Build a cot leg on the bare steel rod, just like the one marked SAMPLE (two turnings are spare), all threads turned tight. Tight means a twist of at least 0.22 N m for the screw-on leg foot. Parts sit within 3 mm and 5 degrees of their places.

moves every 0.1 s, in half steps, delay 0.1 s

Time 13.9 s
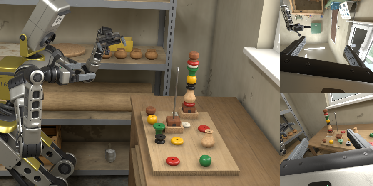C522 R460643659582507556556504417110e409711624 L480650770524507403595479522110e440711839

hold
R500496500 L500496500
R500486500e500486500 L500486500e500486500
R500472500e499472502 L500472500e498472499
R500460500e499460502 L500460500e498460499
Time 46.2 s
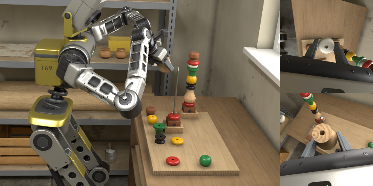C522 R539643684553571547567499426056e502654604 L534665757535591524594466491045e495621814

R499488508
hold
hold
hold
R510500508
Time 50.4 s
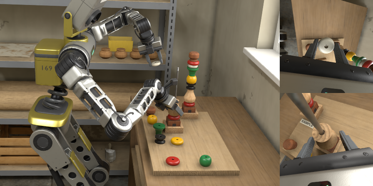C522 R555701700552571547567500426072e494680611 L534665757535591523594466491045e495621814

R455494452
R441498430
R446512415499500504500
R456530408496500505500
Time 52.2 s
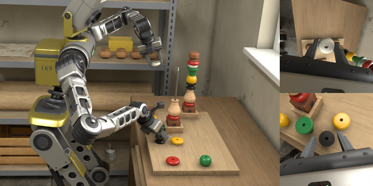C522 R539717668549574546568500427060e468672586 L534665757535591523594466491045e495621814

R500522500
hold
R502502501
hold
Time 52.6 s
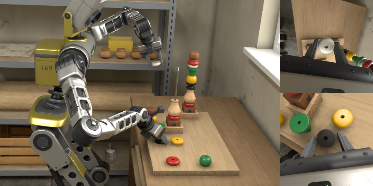C522 R539722669549574546568500427060e467674588 L534665757535591523594466491045e495621814

R500500500499502502460
R500500500499502502460
R500500500500500500460
R500500500498500499490
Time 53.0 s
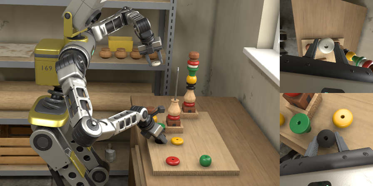C522 R539722669549575545567501426045e468674588 L534665757535591523594466491045e495621814

R500492500498500499490
R500478500500500500490
R501454503
R502428507e517474493
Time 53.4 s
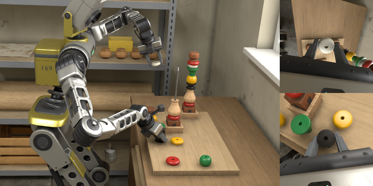C522 R539720669549575545568500426045e468674588 L534665757535591523594466491045e495621814

R504410514e527472496
R503404522e536478505
R505402529
R507402532
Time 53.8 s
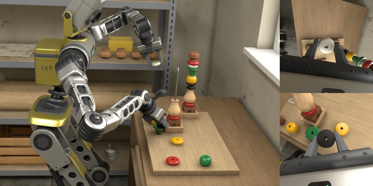C522 R540702672549575545567500426045e473669587 L534665757535591524594466491045e495620814

R507402530
R505402529
R505402529
R507402532
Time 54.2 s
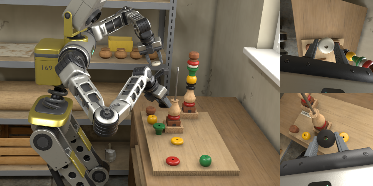C522 R541681678549575545567500426045e485665592 L534665757535591524594466491045e495620814

R507402532
R507402532
R509404530
R513410532
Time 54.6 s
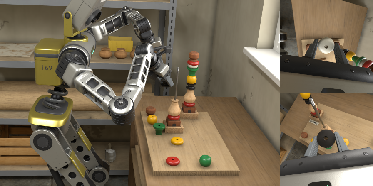C522 R543660685549575545568500426045e499657601 L534665757535591524594466491045e495620814

R514426530
R515452524
R512476514
R506492506
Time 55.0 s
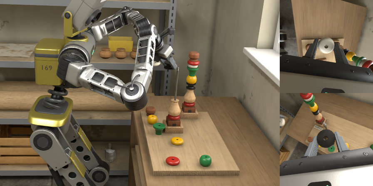C522 R545644691549575545568500426045e508647610 L534665757535591524594466491045e495620814

hold
hold
R508502507
R518502516
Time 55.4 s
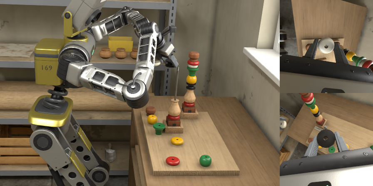C522 R546643692549575545568500426045e508646611 L534665757535591523594466491045e495620814

R531502529
R539502536
R534502532
R522502522
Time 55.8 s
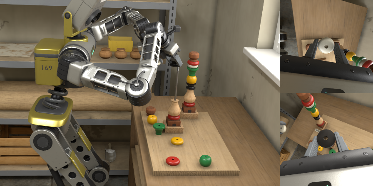C522 R552643697549575545568500426045e511646617 L534665757535591524594466491045e495620814

R511506510
R505514504
R500522500
R498522499
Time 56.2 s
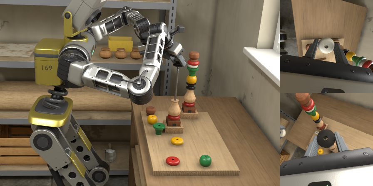C522 R555645700549575545567500426045e513646619 L534665757535591523594466491045e495620814

R498514499
R500506500
hold
hold
